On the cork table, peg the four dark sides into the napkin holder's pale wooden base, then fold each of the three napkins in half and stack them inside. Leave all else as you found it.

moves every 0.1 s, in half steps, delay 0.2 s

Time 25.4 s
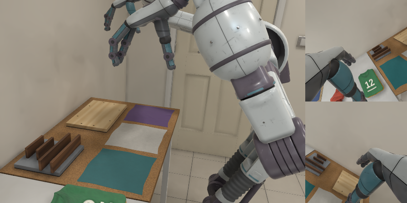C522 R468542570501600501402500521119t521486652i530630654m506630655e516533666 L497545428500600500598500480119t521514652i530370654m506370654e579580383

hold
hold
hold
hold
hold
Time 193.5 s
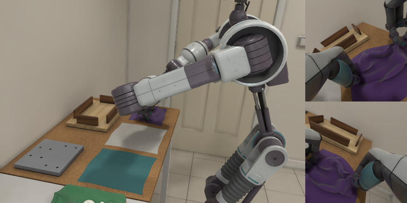C522 R511663664497599485402500521000t522549652i525569654m509555579e627558719 L502671620502600507596500472000t521450654i524431656m509446587e484600501

Lm500500496
Lm500500496
Lm500500497
Lm500499497
hold
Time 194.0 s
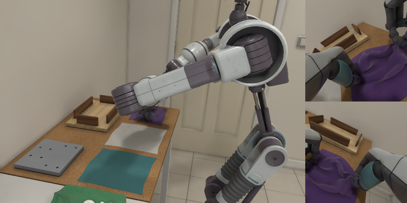C522 R511663664497599485402500522000t522549652i525569654m509555579e627558719 L502671620502600507596500472000t521450654i524431656m509446581e484600501

Lm500498498
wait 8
R500492502502500498500 L502490498500498500500
R502486502504500498500 L502472496498496500500e494484503
R502478502506500499500 L500456498498496500500e489476507
R502476502508500499500 L500454498498496500500e489476507
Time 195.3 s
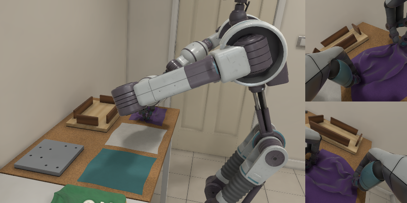C522 R511662664498599486402501521000t522549652i525569654m509555579e627557719 L502670619502600507596500473000t521451654i524431656m509444578e484599502

R500476504508500499500 L500456498498494500500e491482505
R500474502508500499500 L498452500e493480505
R500480502508500497500 L498456500498496500500e493480505
R500484502 L498462498498496500500e493484505
L498476498e496490504
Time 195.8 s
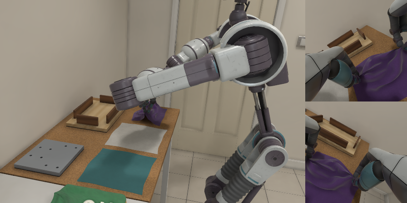C522 R512656665499600493402500522000t522549652i525569654m509555579e628556719 L502658619502600506597500476000t521451654i524431656m509444578e482593503

R500496500502500500500 L500492500500498500500e498498502
R500500500
hold
hold
hold
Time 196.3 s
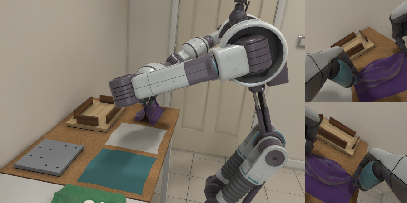C522 R512654665499600495402500522000t522549652i525569654m509555579e628556719 L502653619502600506598500479000t521451654i524431656m509444578e481592504

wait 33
R493480493 L491482491
R481460484 L482462480
R468442475 L467444469498500500500e485460465
R457440466502500500500 L457442462e484452456
R441444459 L444444457e485452442
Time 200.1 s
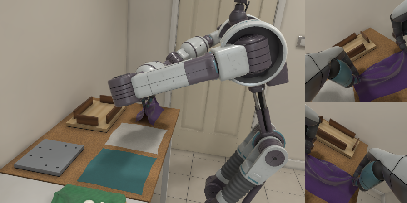C522 R509649663499600495402500522000t522549652i525569654m509555579e626556720 L499648616502600505598500479000t521451654i524431656m509444578e479588499

R430458454 L432458452e490460431
R418474450 L418472448e497468423
R408484448502498500500 L410484448500500500500e501472420
R406494447 L406492447e505476422
R406496453e389530480 L404496451e506480430
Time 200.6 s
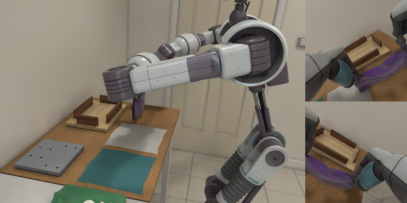C522 R492637652499600495402500522000t522549652i525569654m509555579e605564719 L482637604502600504598499479000t521451654i524431656m509444578e477578481

R409500468502500502500e405524479 L407498465502500504500e507484448
R411504484501500506500e424522479 L409504482501500506500e505490470
R416512500501502508500e442522481 L414512500501500506500e501498490
R416516515501500510500e451520482 L415516510501500508500e500504504
R420524519503500512500e459520482 L420522517503500510500e499510512
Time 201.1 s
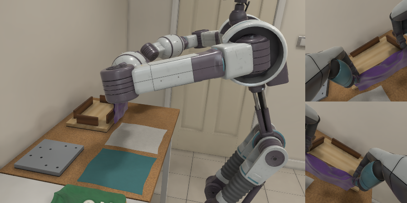C522 R467637643498600496402498521000t522549652i525569654m509555579e581571714 L457637594500600504598501478000t521451654i524431656m509444578e479574470

R424528519503500512500 L422528517505500512500e501514516
R430534516503500514500 L428534518505500514500e501520516
R434538516503500516500 L434538516505500516500e502522518
R438544517504500518500 L440546517505500516500e504528518
R440544517504500518500 L440546517504500518500e504530518
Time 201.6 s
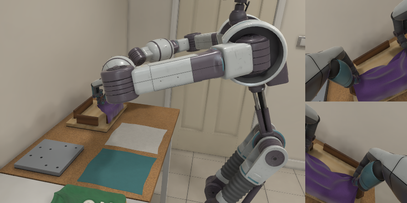C522 R447644647488599498403489521000t522549652i525569654m509555579e571577709 L436643599490599507597511479000t521451654i524431656m509444578e478578474

R449548513503500516500 L447548513504500518500e506534519
R455550512503500516500 L455550512505500516500e507534517
R463546509503500516500 L463548511505500514500e509532517
R471548507503500512500 L471548507503500512500e509534515
R477542508503500508500 L479542508e507528513
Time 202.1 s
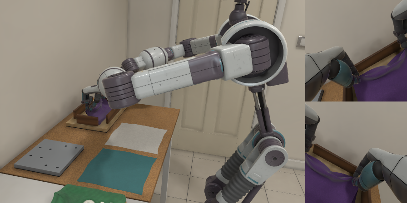C522 R431656650475597501405476520000t522549652i525569654m509555579e566586704 L421655602477597509595524479000t521451654i524431656m509444578e480585479

R485536507 L485536507e505522512
R494522503 L492522503e503512506
R498506500 Le502504502
hold
hold
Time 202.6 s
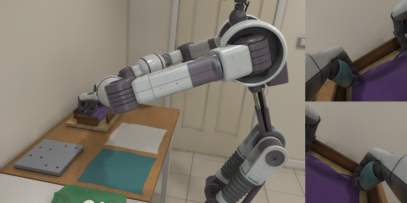C522 R427665651471596502406471520000t522549652i525569654m509555579e564591701 L416664603473596510594528479000t521451654i524431656m509444578e481590482

hold
hold
hold
hold
hold
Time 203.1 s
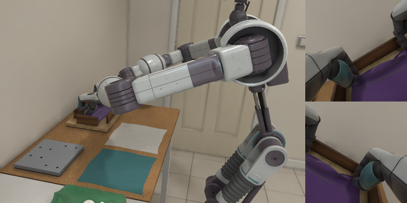C522 R427664652471596502406471520000t522549652i525569654m509555579e564591701 L416664603473596510594529479000t521451654i524431656m509444578e481590482

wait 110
Rt500502499i500497499m500500501 Lt501493498i502509497m500501502
Rt500496500i499503500m500498504 Lt500510500i499493500m500501506
Rt499489501i498509501m500500507 Lt500528501i497476501m500501510
Rt499487501i498512501m500499508 Lt500533500i497473499m500498509
Rt500490501 Li498479498m500499505
Rm500500503 Lt500519499i499487498m500500503
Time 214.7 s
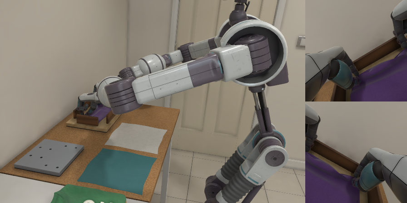C522 R427664651471596502406471520001t521543652i524574654m509554584e564591701 L416664603473596510594529479014t521466654i523417657m509445586e481589482

Rm500500503 Lt500514499m500502504
Lt501513499i500493500
Rm500500503 Lt501512500i500493500
Rm499500503 Lt501511500i500493500
Li499492500
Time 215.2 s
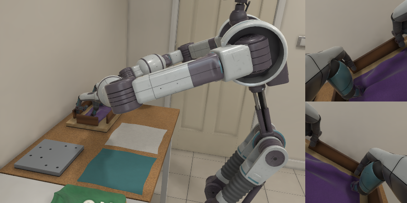C522 R427664651471596502407471520011t521536653i523581655m509554590e564591701 L417663603473596510594529479038t521483652i522403655m509446593e481589482

hold
R500488502 L500496500t500509501i499492499
R502466500 L502474500i499492499
R508448499498500496500 L506452499500500496500e493470489
R519440494495500486500 L514438495497500488500t500496501i500494500e487454489
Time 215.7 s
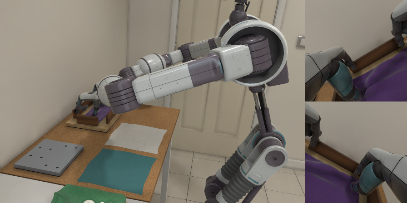C522 R427661652471596502407471520011t521535653i523581655m508554593e565589702 L417661603473596510594528479049t521492653i521399654m509446593e480589481

R522448496496500480500 L521446494496500480500t500492500i500499500e489456493
R520466496496500478500 L522466496496500478500i501504500e492470497
R514484497495500484500 L514480497495500484500i500505501
Lt500498500
R502500500 Li500502500
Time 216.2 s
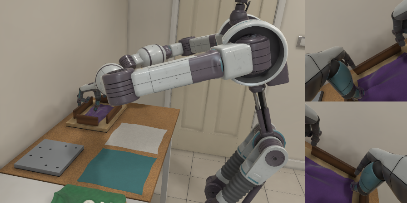C522 R432650650484599499403485521011t521535653i523581655m508554593e564580705 L422650602487599508597515479044t521486653i521397654m509446593e478580479

hold
hold
hold
R506504499499500488500t500501500
R514506499496500478500t500505500i501496500
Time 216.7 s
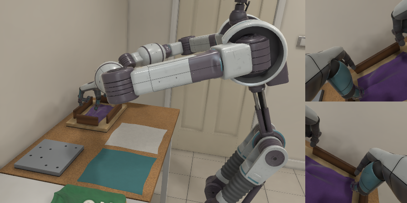C522 R433650650485599498403486521011t521535653i523581655m508554593e564580705 L422650602488599507597514478042t521485653i521399654m509446593e478579479

R520506500493500469500
R526510498493500463500t500504500
R526506496491500461500t500504500i500496500
R526508498491500461500t500504500
R526508500491500461500t500504500i500496500e467486485
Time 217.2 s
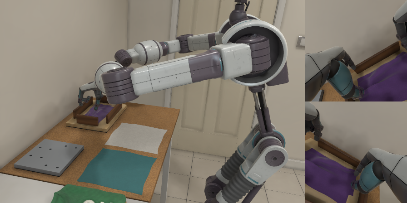C522 R440652650512599493403514521004t522541653i524577655m508554593e558576703 L422650602488599507597514479042t521485653i521399654m509446593e478579479

R526510498491500461500t499504500i500496500e465488483
R524510500491500461500t499504500i500496500
R524514498491500461500t500504500i501496500
R524518500493500467500t500504500i500496500
R520524498496500476500t500504500i500496500
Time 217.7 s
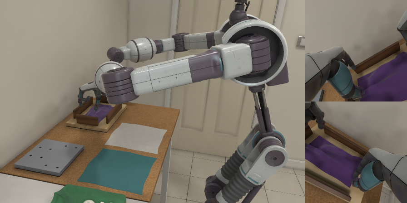C522 R448655649545588485414547519000t521547653i524571655m508554593e550575699 L422650602488599507597514479042t521485653i521399654m509446593e478579479

R516538499499500484500t500504500i500496500
R512550497t500502499i500498499
R508544499t501506498i501493498m501500498
R502530502m501499496
R492518503t501504499i501496499
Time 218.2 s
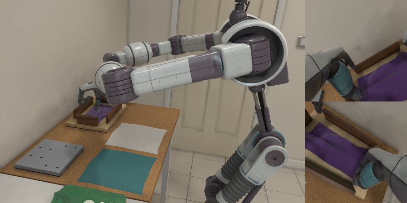C522 R453664648556582484420558518000t521550653i525567655m508554593e547579695 L422650602488599507597514478042t521485653i521399654m509446593e478579479

R485512507t500504499m500500496e491498493
R479504508m500500497
R477500512t501509498i501494498m500501497
R479496510t501513496i501489496m500500497
R481488510m500500496
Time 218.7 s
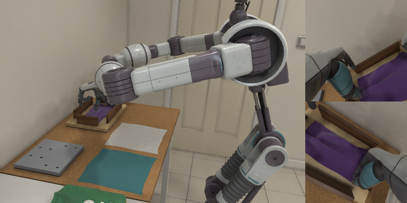C522 R449666650555582484420558518000t521550653i525566655m509554587e544580693 L422650602488599507597514479042t521485653i521399654m509446593e478579479

R492470503m500500496
R500454498500500504500m500500496
R508452497503500514500m500501497
R512462497506500527500m500501498
R514466495507500535500t501509497i501491497m500501497e558480545
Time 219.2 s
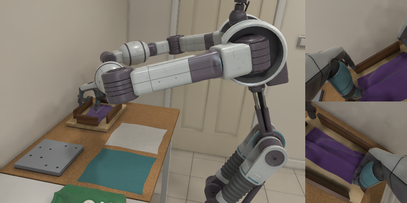C522 R447658651552584484418554518000t521551653i525566655m509554581e546577695 L422650602488599507597514479042t521485653i521399654m509446593e478579479

R517464493507500535500t501502499i501498500m500501498
R515468491505500531500m500500501
R511476493504500524500t501502499i501498499m500500504
R504488496m500499505
Rm500500504
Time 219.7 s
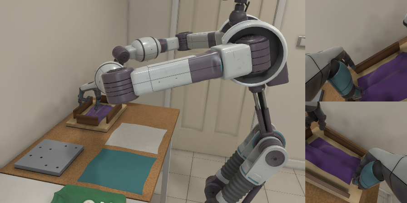C522 R449650650526596490406527521000t521550653i525567655m509555580e560573705 L422650602488599507597514478042t521485653i521399654m509446593e478580479

R498502500500500500500
R500502500t500502499m500500502
hold
hold
hold
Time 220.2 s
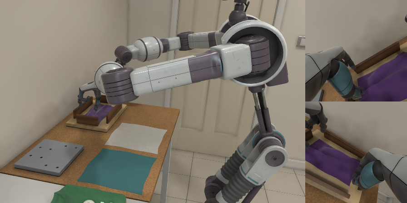C522 R449650650524597490406526521000t521550653i525567655m509555585e560573705 L422650602488599507597514479042t521485653i521399654m509446593e478580479

R500506500499500492500
R500514500495500484500
R500522500494500475500
R500526500495500469500
R500528498493500467500
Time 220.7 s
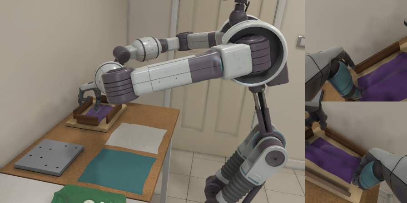C522 R450652650534593488409536520000t521550653i525567655m509555585e557574703 L422650602488599507597514479042t521485653i521399654m509446593e478580479

R500528498493500469500e453506468
R504532498496500478500
R504536498499498488500
R506540499499500494500
R504536500
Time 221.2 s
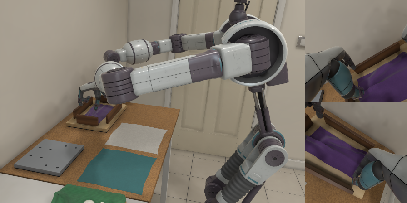C522 R451660649554582484420557518000t521550653i525567655m509555585e547577696 L422650602488599507597514479042t521485653i521399654m509446593e478579479

R500526502
R500520500
R500512498
Rt501505499i501496499
Rt501510497i501492498m500500499
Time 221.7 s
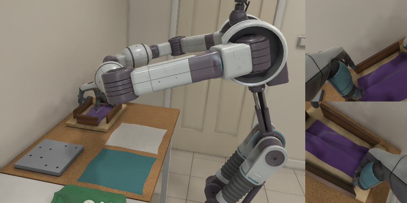C522 R452666649555582483420558518000t521550653i526566654m509555585e547580695 L422650602488599507597514479042t521485653i521399654m509446593e478579479

Rt501513496i501490497m500500497
Rm500500496
R496506502t502513496i501490496m500500496
R489506507m500501497
R483504511m500501498
R479504512
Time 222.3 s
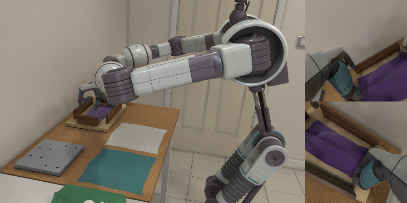C522 R451667649555582483420558518000t520549653i525563654m509555581e546580694 L422650602488599507597514479042t521485653i521399654m509446593e478579479

R479504510m500500499
R481500510
R487486507e492486499
R494470503
R500458500502500504500
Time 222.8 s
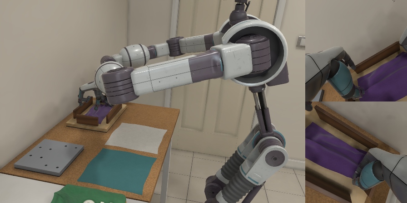C522 R447667652555581483420558518000t520550653i525564654m509555579e543580692 L422650602488599507597514479042t521485653i521399654m509446593e478580479

R504456498503500508500
R510460497504500518500
R513462493506500527500
R515462493507500533500t502505498i501497499m500501498
R515462491507500533500t501502499i501500500m500500501
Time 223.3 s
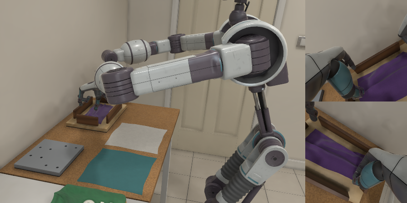C522 R447657651547587485415549519000t520551653i525565654m509555579e550575699 L422650602488599507597514479042t521485653i521399654m509446593e478579479

R515470493506500527500m500499503
R511478493502500520500m500499505
R506490497501498510500m500499504
Rm500500503e506492505
Rm500500502
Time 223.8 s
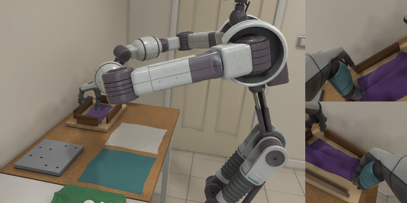C522 R449649650524596490406526521000t520550653i526567655m509555582e561573705 L422650602488599507597514478042t521485653i521399654m509446593e478579479

Rm500500502
R500498498t501502499 L502496498
R507484495t501493501i499507501m500500502 L509480495
R515472487500500502500t501476502i497524502m500500505 L519466488
R533476467502502504500t500466500i496532500m500500507 L541468466500500498500e504480458
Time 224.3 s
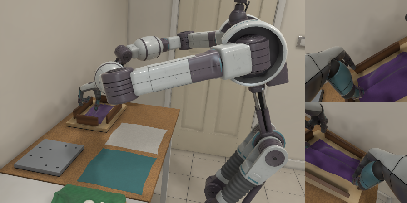C522 R449649649525596490406526520000t520550653i526567655m509554585e561571706 L423649602488599507597514479042t521485653i521399654m509446593e478579479

R553488445501502506500t500471500i497527499 L563484443498500496500e510486437
R563498429501500508500t500484499 L575496430499500494500e515494427
R563500425501500508500 L579502427499500494500e519498425
R563502427501500508500 L579504429499502494500e523498426
R561502429501500508500 L577504429499502492500e525496428
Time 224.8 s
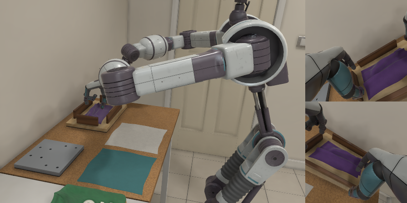C522 R461645637519598491404520521042t521515654i522601655m509554592e566571708 L437644590490599507597512479042t521485653i521399654m509446593e481576463

R563506429501500508500t501501500i500499500 L579504429497500492500e526498430
R563504427501500508500 L579502429497500494500e528498432
R563502427501500508500t500501500 L579502429497502494500e530496432
R563504427503500506500 L577506429497500492500e532496433
R563504427503500506500 L577504429499500492500e536498433
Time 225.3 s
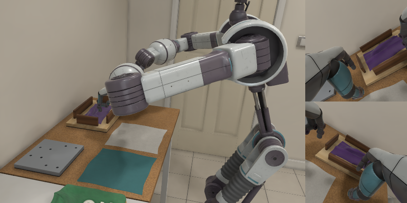C522 R476645619510599493403511522042t522515653i522601655m509554592e567575708 L457644571494600506597507478042t521485653i521399654m509446593e488576444

R561504427501500508500 L577504429499500492500e538494433
R561510429501500508500 L579506427497502492500e540494433
R558518433503502510500 L577510431497502494500e542496438
R547542444 L566538442499500494500e541510449
R532562461 L548560456498500496500
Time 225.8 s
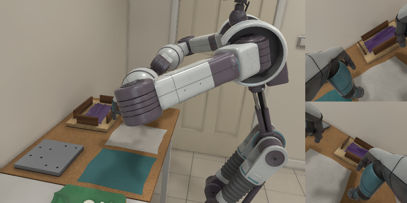C522 R492647600502600495403503523042t521515653i522601655m509554592e561584703 L478645552499600505597502477042t521485653i521399654m509446593e499575426

R514564481 L528566474
R504548496e503520492 L511554491
R500524502 L502530500
L500510502
hold
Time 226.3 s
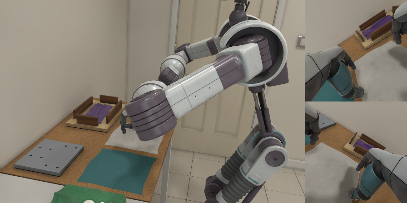C522 R498660593500600496403501523042t521515653i522601655m509554592e560592699 L487659544501600504597500477042t521485653i521399654m509446593e505581422

R502500500
R500504500 L500504500
R498522504 L498524502
R497544506 L498544504
R500554504e508520497 L498554504e499522510
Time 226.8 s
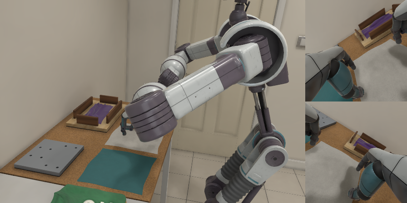C522 R498660593500600496403501523042t521515653i522601655m509554592e560593698 L487660544501600504597500477042t521485653i521399654m509446593e505582422

R498550502e507516495 L498550504
R498538502e504514496 L498538502
R500526500e504510498 L500526500
R502514500 L500512500
hold
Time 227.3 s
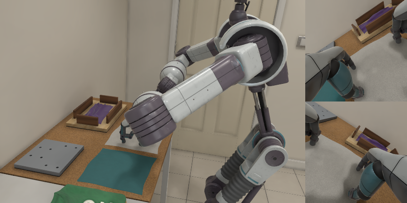C522 R497672594500600496403501523042t521515653i522601655m509554592e562597698 L486672545502600504597499477042t521485653i521399654m509446593e505587424

hold
Ri500499499 L500506500
Rt500501500 Lt500499500i500502501
Rt500504500i500495500 Lt500496500i500504501
Rt500503500i500497500 Lt501488499i502512499m500500499
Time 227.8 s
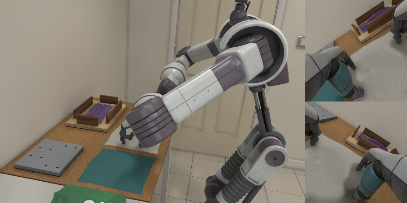C522 R498672594499600496403500523042t521515653i521602654m509554592e562597698 L486672545500600504597501477042t521485653i521399654m509446593e505587424

Rt501513499i501486500m500500498 L500508498t502476496i504525496m500501496
Rt502526496i503474497m500499496 Lt502468493i505535492
Rt503535493i505464493 Lt502477495i504528494m500500496
Rt502526494i505468493m500500496 Lt500491499i501511499m500500496
Rt499481503i498514502m500500503 Lt499503502i499495503m500500496
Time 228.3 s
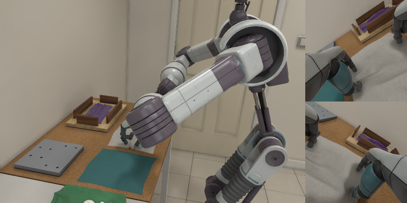C522 R497672594498600496403500523019t522533651i522591654m509554590e562597698 L486673545501600504597500477001t523459649i525427650m509447589e505587424

Rt498471505i495531505m500500503 Lt499506503i499493504m500500496
Rt498466505i495536505 Lt499506503i499494503m500500496
R498506502t498477501i496529501m500501502 Lt499505502i499495502m500500496
Rt499481501i497526501 Li499496502m500499497
Rt499486500i497521499 Lt500503501i499496502m500499500
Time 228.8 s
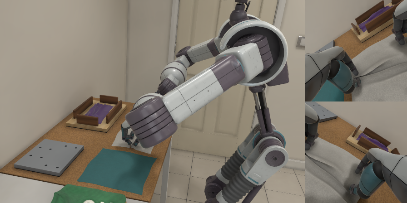C522 R498672594499600496403500523027t522524653i522589654m509554591e562597697 L486672545501600504597500477001t522458651i525428652m509446583e505587424

Rt500494500i498517499 Lt500504502i499495502m500499503
Rt500508500i498511499 Lm500500505
Rt500512500i499505500 Lm500501504
Rt500515500i500498501 Lt500505501i499492502m500500503
Rt501515500i501495501 Lt499511501i498487502m500501504
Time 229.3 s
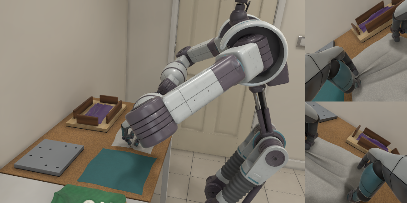C522 R498673594499600496403500523054t521508653i519611654m509555592e562597697 L486672545501600504597500477003t522460652i524427653m509445585e505587424

Rt501514499i501491500 Lt499515501i497483502m500500506
Rt501513499i501489500 Lt499515500i497482501m500500506
Rt501512499i502487500 Lt500512500i497482501m500500503
Ri502486500 Lt500508500i497482501m499499501
Ri502486500 Li498483501
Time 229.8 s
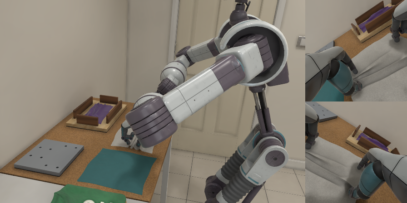C522 R498672594500600496403501523040t521520653i520608654m509555592e562597698 L486672545501600504597500477021t521474653i523418653m509446592e505587424

Ri502487500 Lt500499500i497483501
Rt501502500i502487500 Lt500497500i498485501
Rt500501500 Li498490501
Rt500499500i502489499 Lt501494500i500501501m500500499
Rt500498500i501490499 Lt501490499i501508500m501500496
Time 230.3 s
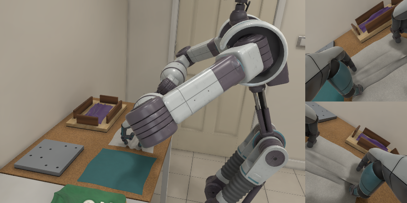C522 R497672594499600496403500523031t522525653i521598655m509555592e562597697 L486672545501600504597500477030t521477653i522408654m508445592e505587424

Lt501486498i502512499
Rt500497500 L500508500t500491499i501509499m500500496
Rt500496500i501495500 Lt500497500i501506499m500500496
Rt500496500 Lt499502501i500504500m500500496
Rt500496501i501497500 Li500503500m500500496
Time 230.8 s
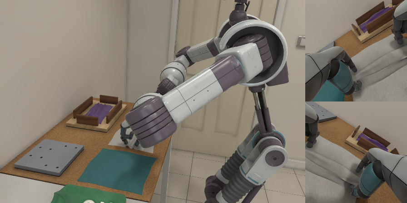C522 R497672594499600496403500523030t522524653i522593654m509555592e562597698 L485672545500600505597501477014t522464652i522413654m509445588e505587424

Rt500496501 Lt499503500m500500497
Ri500497500 Lt500502500m500500499
Ri500498500 Li500503500m500500502
Rt499495500 Lt500501501m500500504
Ri500499500 Li500502500m500500504
